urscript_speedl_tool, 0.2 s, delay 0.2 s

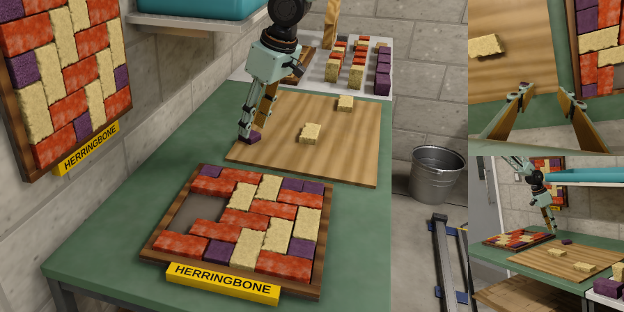R 57 507 1008, -21 97 15, -60 -1 -80, 66. Base. Camera 622, 0 52 85, 100 -1 0

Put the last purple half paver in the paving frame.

speedl(in_tool([-0.065, -0.098, 0.100, 0.05, -0.04, 0.14]), a=5)
rq_move(159)
set_base([0.000, 0.000, 0.00])
